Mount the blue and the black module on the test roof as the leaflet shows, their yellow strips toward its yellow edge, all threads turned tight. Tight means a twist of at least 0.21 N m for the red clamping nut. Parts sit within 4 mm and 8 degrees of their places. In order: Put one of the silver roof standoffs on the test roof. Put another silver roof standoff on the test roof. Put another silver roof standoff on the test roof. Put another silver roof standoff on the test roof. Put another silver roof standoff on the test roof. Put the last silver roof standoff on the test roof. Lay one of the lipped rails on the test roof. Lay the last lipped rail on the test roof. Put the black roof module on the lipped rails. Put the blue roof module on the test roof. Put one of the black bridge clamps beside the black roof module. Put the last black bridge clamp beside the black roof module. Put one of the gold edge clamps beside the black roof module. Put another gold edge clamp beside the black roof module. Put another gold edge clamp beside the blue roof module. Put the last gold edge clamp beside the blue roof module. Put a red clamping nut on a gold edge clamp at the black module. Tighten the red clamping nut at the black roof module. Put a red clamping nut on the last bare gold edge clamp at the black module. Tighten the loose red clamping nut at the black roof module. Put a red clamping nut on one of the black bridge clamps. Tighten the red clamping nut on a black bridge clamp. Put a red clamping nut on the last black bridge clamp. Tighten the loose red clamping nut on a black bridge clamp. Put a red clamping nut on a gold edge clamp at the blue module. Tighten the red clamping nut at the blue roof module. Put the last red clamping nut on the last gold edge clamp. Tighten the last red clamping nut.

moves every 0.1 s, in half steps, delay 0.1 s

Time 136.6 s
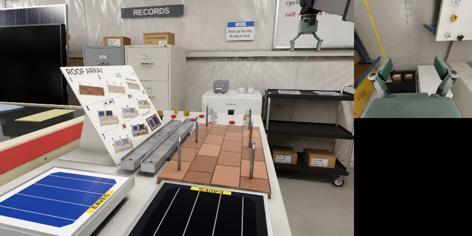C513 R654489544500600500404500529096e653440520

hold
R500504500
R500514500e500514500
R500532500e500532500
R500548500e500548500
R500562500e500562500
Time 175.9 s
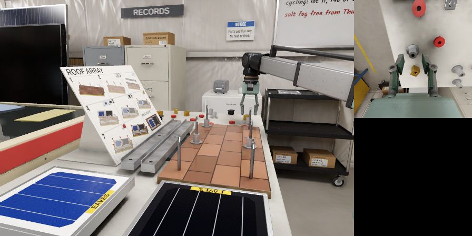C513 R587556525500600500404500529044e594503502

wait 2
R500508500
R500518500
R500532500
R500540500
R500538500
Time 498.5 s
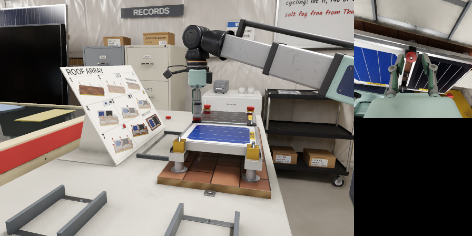C513 R518539448500600500503500600044e537489432

R472492629
R469498639
R469500644
R469500644
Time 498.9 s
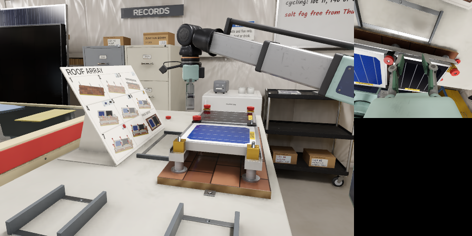C513 R514537467500600500503500600044e531486451

R469500644
R469500644
R469500644
R469502644
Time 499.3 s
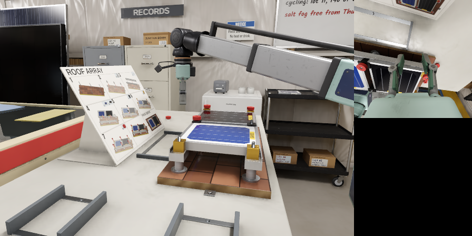C513 R508537491500600499503501600044e525486473

R469504644
R469512644
R470524642
R470540637
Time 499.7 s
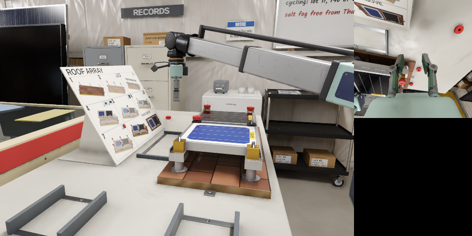C513 R503537515500600499503501600044e519486496

R471554631
R473566626
R473576619
R479570602
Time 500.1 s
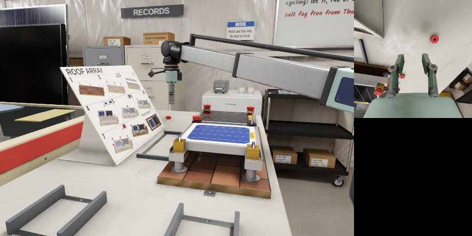C513 R498545537500600499503501600044e513493517

R483556577
R489534548
R493518526
R498510512
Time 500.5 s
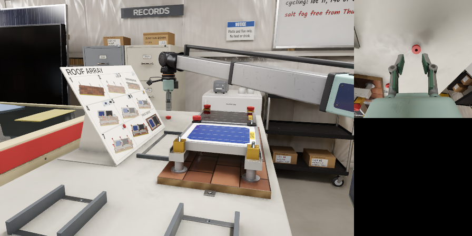C513 R495555551500600500503500600044e510501531

hold
hold
hold
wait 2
R500510500
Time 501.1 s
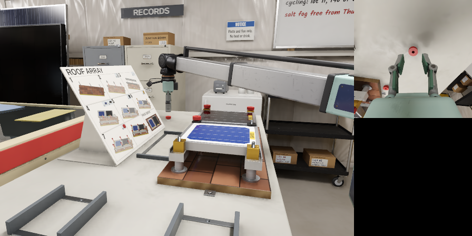C513 R495556553500600500503500600044e509502533

R499520502
R499538502
R499550502
R500548500
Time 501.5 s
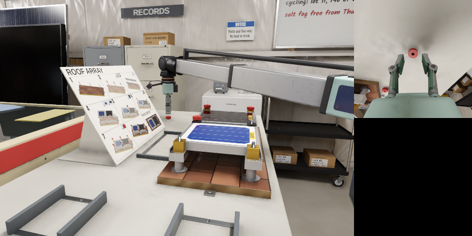C513 R495560553500600500503500600044e509505533

R500538500
R500522500
hold
hold
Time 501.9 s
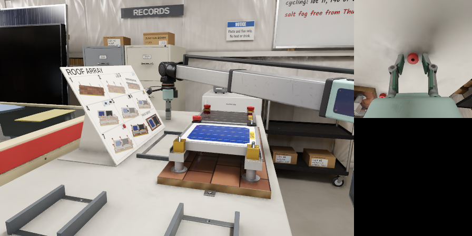C513 R495566553500600500503500600044e509511533

R500500500500500500472
hold
hold
hold
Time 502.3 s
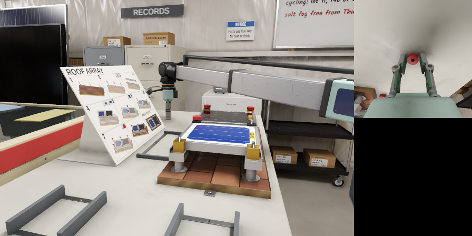C513 R495566553500600500503500600025e509511533

hold
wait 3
R500478500
R501456498500498500500
R505428491500490500500
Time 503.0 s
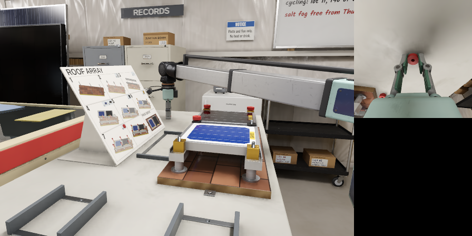C513 R495565553500600500503500600025e509511533

R510414480500476500500
R522414457500448500500
R535420432500418500500
R548430412500394500500
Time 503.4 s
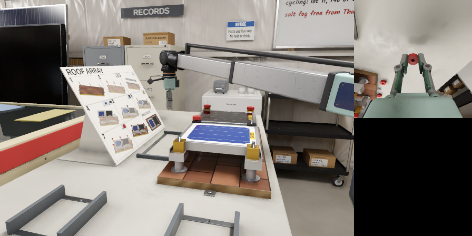C513 R497551549500600500485500599025e511499530

R553436401500380500500
R555444398500374500500
R555454398498372499500
R555464398498372499500
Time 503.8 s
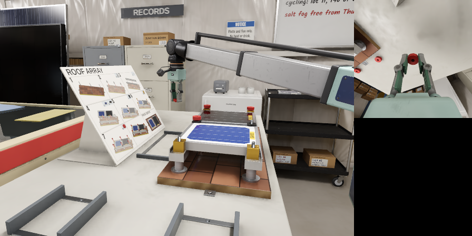C513 R506541533500600501426499567025e519490515

R555476398498372499500
R555486398500372500500
R556494396500372500500
R555500398500372500500
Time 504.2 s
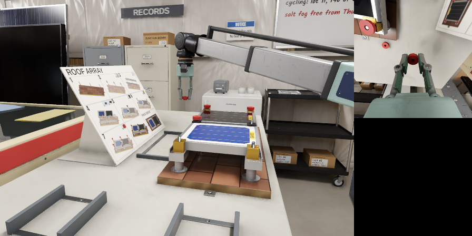C513 R515537516500600500400500501025e528486498

R555500398500372500500
R555500398500372500500
R555500398500372500500
R556500396499372497500
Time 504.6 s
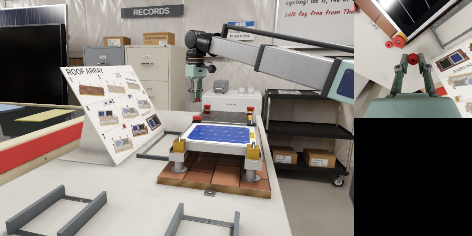C513 R524537499499600500425500434025e538486481

R556502396499372497500
R556502396499372497500
R557502399500372500500
R557500399500372500500
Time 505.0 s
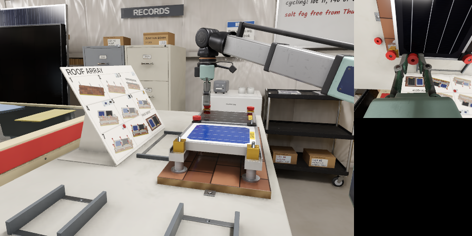C513 R533537481500600500489500401025e547487465

R557500399500372500500
R555500398498372499500
R555502398498370499500
R555502398498370499500
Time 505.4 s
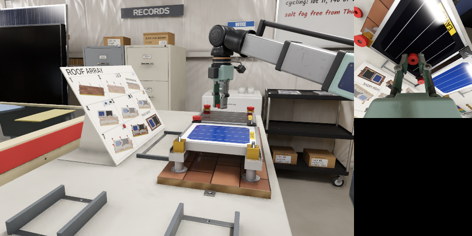C513 R542537464500600500558500419025e557487448

R556500396500372500500
R556500396500372500500
R555502398500372500500
R554502400498374499500
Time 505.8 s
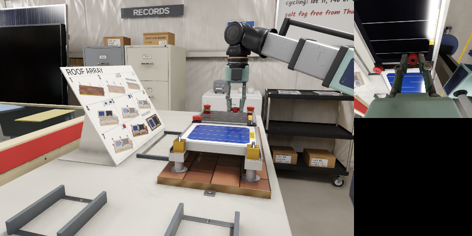C513 R552537447500600501598500479025e566488432

R551502405498382499500
R541502424498404499500
R529500448500432500500
R517500471500460500500
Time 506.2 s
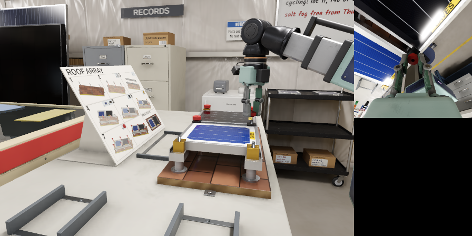C513 R559538433500600500591500541025e575490417

R508500484498480499500
R504500493498490499500
hold
hold
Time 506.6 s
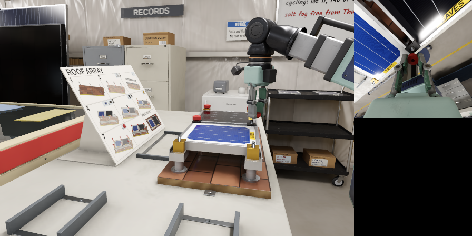C513 R561537430500600500585500553025e577490413

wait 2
R496502507
R493502514
R488504519
R488504519
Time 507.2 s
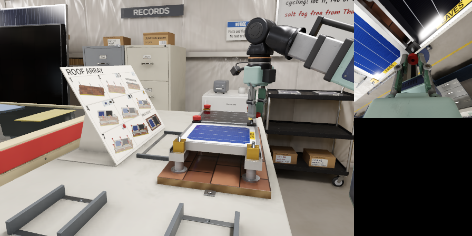C513 R561538430500600500584500554025e577490414

R491506513
R496506507
R498508504
R500508500
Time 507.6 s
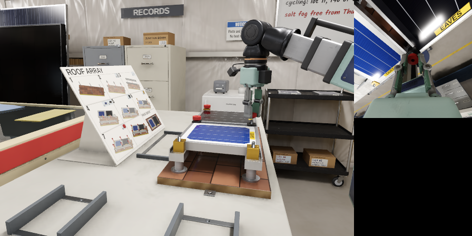C513 R559539433500600500584500554025e575490416

R500510500
R500510500
R500512500
R500512500
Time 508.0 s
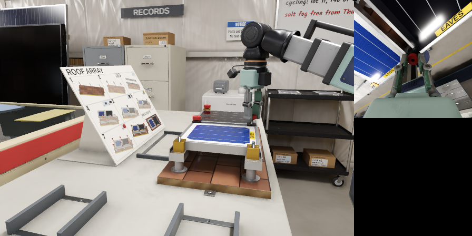C513 R559540433500600500584500554025e575492416

R500512500
R500510500
hold
R500504500
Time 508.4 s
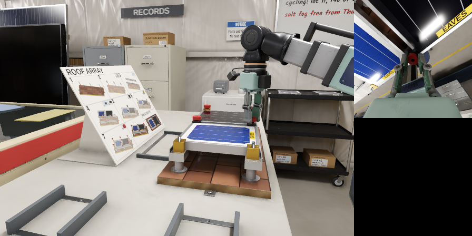C513 R559542433500600500584500554025e575493416

hold
hold
R499502502502544501500
R499502502502588501500
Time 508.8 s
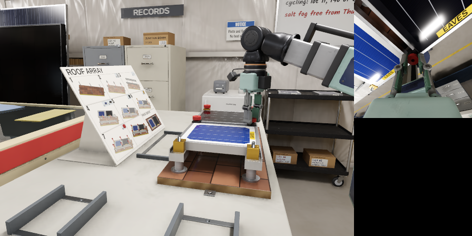C513 R559542433500600500585500553025e575494416

R499502502500620500500
R499502502500632500500
R499502502500636500500
R499502502500638500500
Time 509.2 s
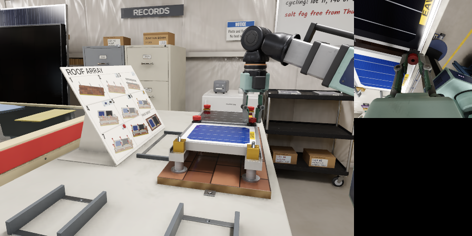C513 R559542433500600500600500491025e575494416

R499502502500638500500
R499502502501638498500
R500502500501638498500
R500502500501638498500
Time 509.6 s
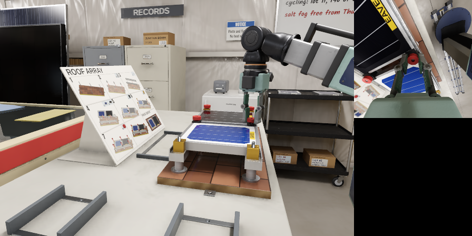C513 R559542433500600500564500423025e576494416

R502500501500638500500
R502500501500638500500
R502500501500638500500
R500500500500638500500
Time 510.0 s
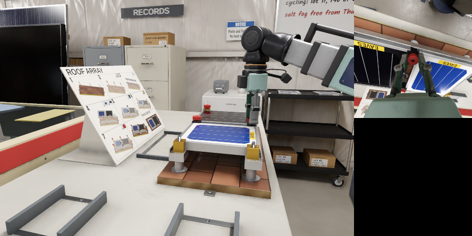C513 R559542433500600500491500400025e576494416

R500500500500638500500
R500500500500636500500
R500500500500636500500
R500500500500636500500
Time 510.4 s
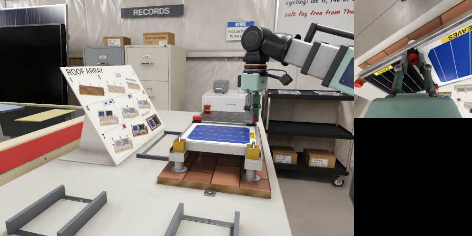C513 R559542433500600500423500436025e576494416

R500500500500636500500
R500500500500636500500
R500500500500638500500
R500500500500638500500
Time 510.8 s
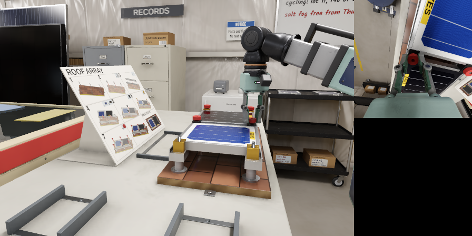C513 R559542433500600500400500508025e576494416

R500500500500638500500
R500500500500636500500
R500500500500636500500
R500500500500636500500
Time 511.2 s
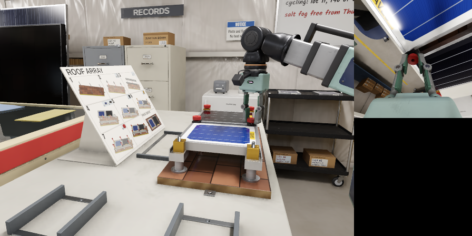C513 R559543433500600500435500576025e575494416

R500500500500636500500
R500500500500636500500
R500500500500638500500
R500500500500630500510
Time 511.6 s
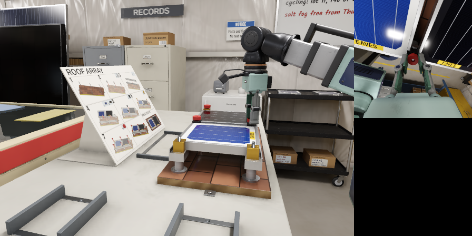C513 R559543433500600500507500600025e575494416

R499500502500594500509
R499500502500552500500
hold
R500500500500498500500
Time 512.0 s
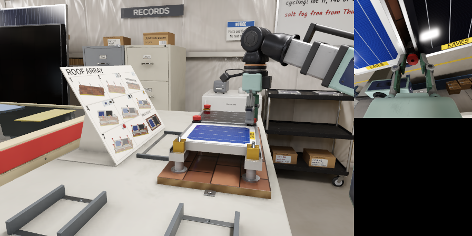C513 R559543433500600500555500584034e575494416

R501500498500458500500
R501500498500414500500
R500500500500384500500
R500500500500370500500
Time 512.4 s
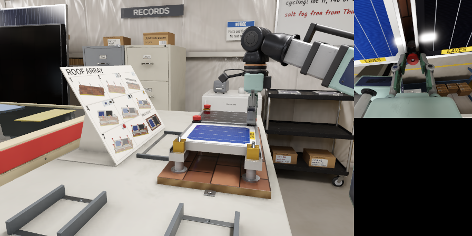C513 R559543433500600500530500595034e575494416

R500500500500366500500
R500500500500364500500
R500500500500362500500
R500500500500362500500
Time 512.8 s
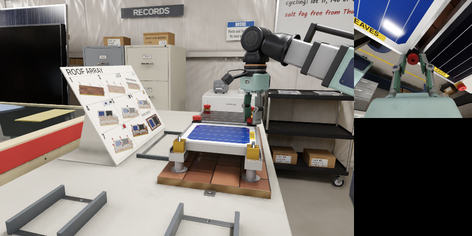C513 R559543433500600500456500590034e575494416

R500500500500364500500
R500500500500364500500
R500500500498364499500
R500500500498364499500
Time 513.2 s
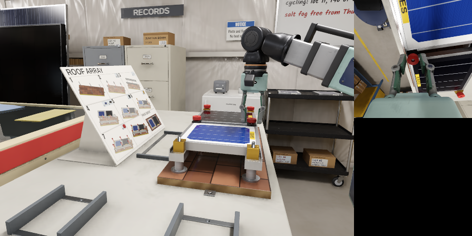C513 R559543433500600500405500532034e576494416

R500500500500364500500
R500500500500364500500
R500500500500362500500
R500500500500362500500
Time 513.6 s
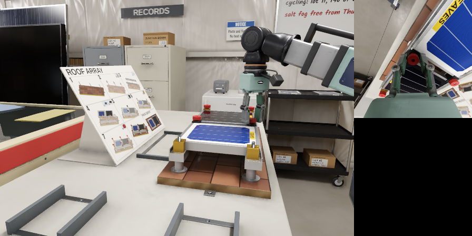C513 R559543433500600500410500456034e576494416

R500500500500362500500
R500500500500364500500
R500500500500364500500
R500500500500364500500
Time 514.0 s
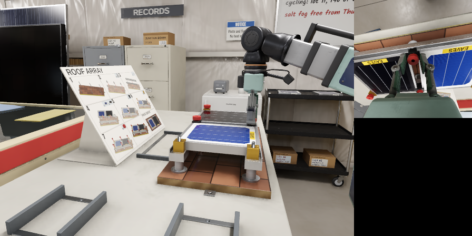C513 R559543433500600500467500405034e576494416

R500500500500364500500
R500500500500364500500
R500500500500364500500
R500500500500364500500
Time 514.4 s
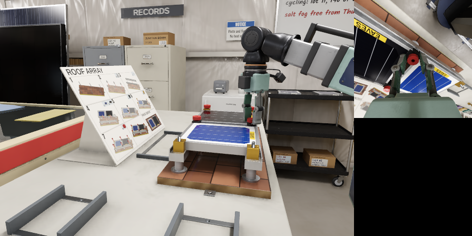C513 R559543433500600500543500410034e576494416

R500500500500364500500
R500500500500362500500
R500500500500362500500
R500500500500362500500
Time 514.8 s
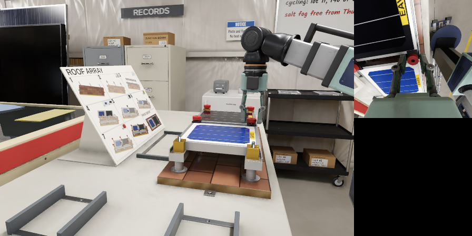C513 R559543433500600500594500467034e576494416

R500500500500364500500
R500500500500372500500
R500500500500408500500
R500500500500448500500
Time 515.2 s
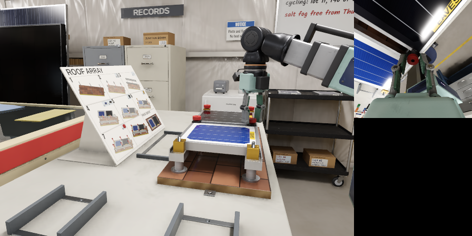C513 R559543433500600500591500540034e575494416

hold
R500500500500494500486
hold
hold
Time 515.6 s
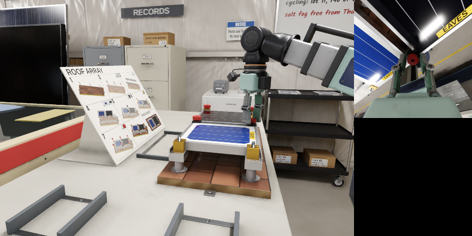C513 R559543433500600500584500554030e575494416

hold
hold
R500500500500500500491
hold
hold
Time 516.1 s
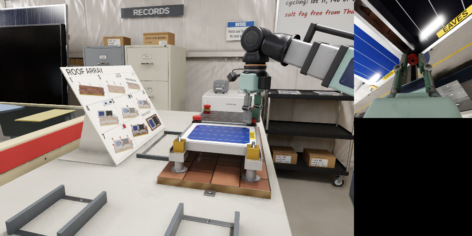C513 R559543433500600500584500554026e575494416

R500500500500544500500
R500500500500588500500
R500500500500622500500
R500500500500632500500
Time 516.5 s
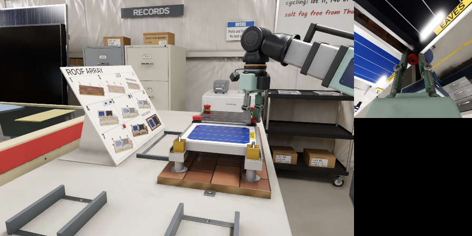C513 R559543433500600500593500536026e575494416

R500500500500634500500
R500500500500636500500
R500500500500636500500
R500498500500636500500
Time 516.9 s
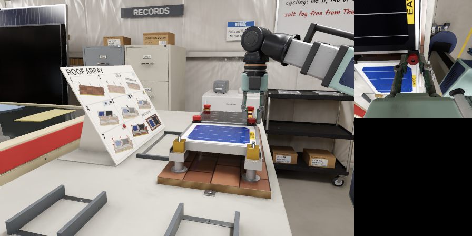C513 R559543433500600500592500462026e576494416

R500498500500636500500
R500498500500638500500
R500498500500638500500
R500498500500638500500
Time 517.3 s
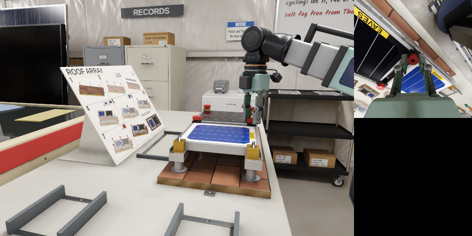C513 R559543433500600500539500408026e576494416

R500498500500636500500
R500498500500636500500
R500498500500636500500
R500498500500636500500
